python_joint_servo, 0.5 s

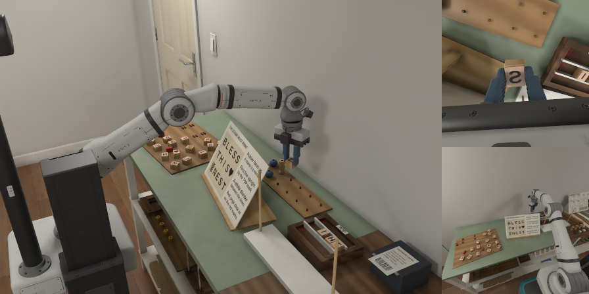R joints 101 55 45 0 80 -34, -76 -708 203, 0 0 -100, -92 -40 0, 27. Torso joints 546. Base. Camera -1241 47 978, 82 -35 -46, -42 -91 -5
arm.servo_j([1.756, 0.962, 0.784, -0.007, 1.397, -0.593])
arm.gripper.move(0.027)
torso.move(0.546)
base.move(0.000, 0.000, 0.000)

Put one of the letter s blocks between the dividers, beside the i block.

arm.servo_j([1.755, 0.961, 0.785, -0.007, 1.396, -0.592])
arm.gripper.move(0.000)
base.move(-0.055, 0.001, 0.012)
